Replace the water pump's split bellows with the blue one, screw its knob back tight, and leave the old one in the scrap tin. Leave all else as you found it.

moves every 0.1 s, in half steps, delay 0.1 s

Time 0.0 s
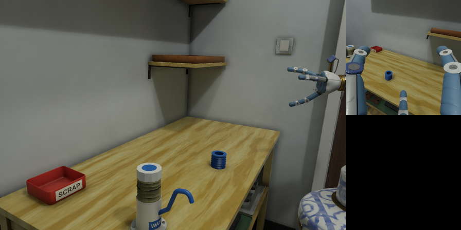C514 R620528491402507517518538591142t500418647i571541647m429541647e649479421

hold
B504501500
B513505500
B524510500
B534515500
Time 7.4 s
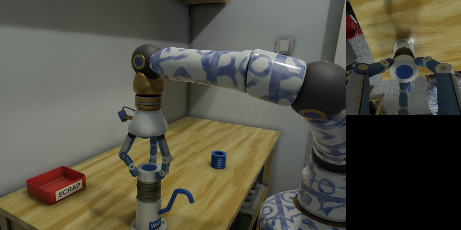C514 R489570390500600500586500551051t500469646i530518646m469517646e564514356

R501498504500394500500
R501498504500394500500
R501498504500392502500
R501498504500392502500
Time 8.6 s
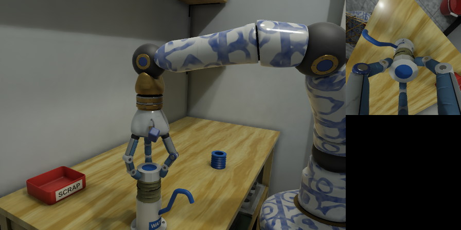C514 R490570390500600500401500516051t500468646i530516646m469516646e569498371

R495498503500394500500
R495498503500394502500
R496498501500392502500e501494513
R496498501500392500500e498500501
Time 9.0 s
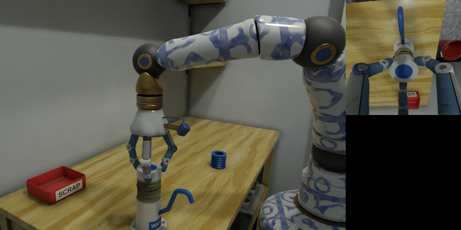C514 R490570390500600500414500448051t500468646i531516646m470517646e569496375

R496498499500392500500e498502500
R496498499500392502500e500500500
R496498499500394502500t500534483i458480475m540478475e500500500
R496498499500392500500e498500500
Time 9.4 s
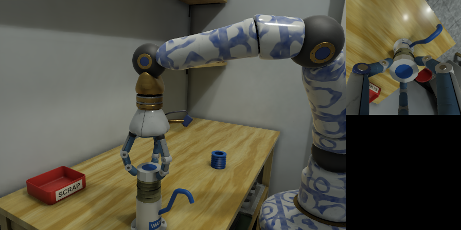C514 R490570391500600500489500401051t500468646i531516646m470517646e569496376

R496498499500392500500e499500504
R499500498500392500500
R499498498500394500500
R499498498498394500500
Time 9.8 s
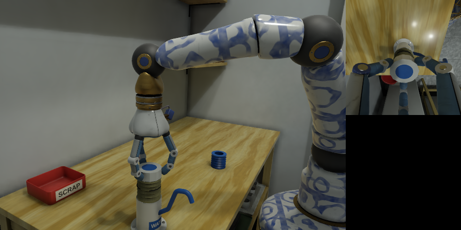C514 R490570391500600500564500424051t500468646i531517646m470517646e569495378

R500498498498400500500
R500498498500438502500
R500500498500478502500
hold
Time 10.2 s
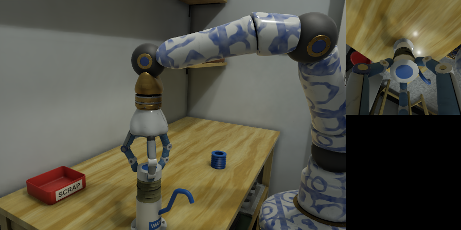C514 R489570391500600500596500472051t500468646i531517646m470517646e570494381

hold
Rt500525489i466484483m532482483
Rt500509498i487494497m512493497
R502498500500504500500t500499500i500500501m500500501
Rt500499500i501500500m499500500
R500500500500506500500t500499500i501501500m499501500
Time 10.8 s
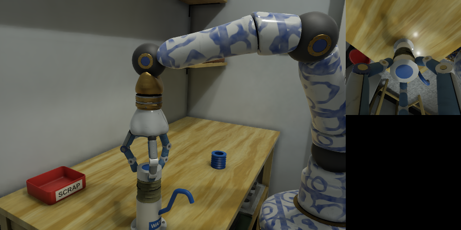C514 R490569391500600500596500471055t500466646i532517647m469518647e570494381

R500500500500516500500t500499499i501501499m499501499
R500500500500550500500t500495500i503503500m496502500
R500500500500584500500t500494500e499504487
R500500500500600500500i502502500m497501500
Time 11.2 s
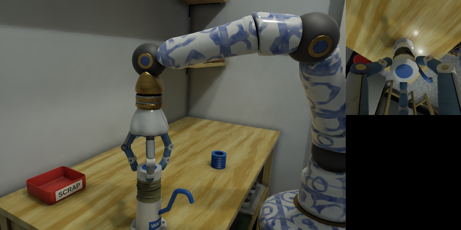C514 R490570390500600500585500447061t500463646i534519647m466520647e570494379

R501500502500602500500
R500500500500604500500
R500498500500604500500
R500500500500602500500
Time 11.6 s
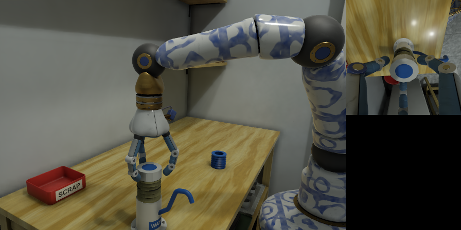C514 R490570391500600500523500403066t500459646i536520647m464520647e569497373

R500500500500602500500
R500500500500604500500
R500500500500602500500e495516480
R500500500500602500500
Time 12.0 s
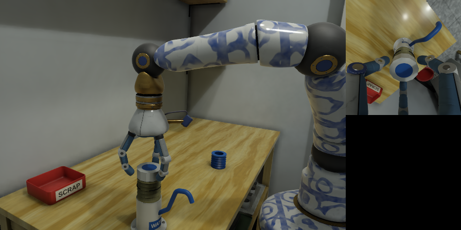C514 R490570390500600500448500415066t500459646i536520647m464520647e568501367

R500498502500602500500
R500500500500602500500
R500500500500602500500
R500498502500604500500
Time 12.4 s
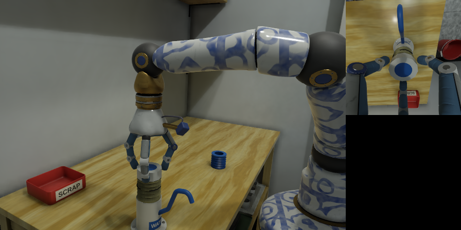C514 R490570390500600500403500476066t500459646i536520647m464520647e566506362

R500498500500602500500
R500500500500602500500
R500500500500604500500
R500500502500602500500
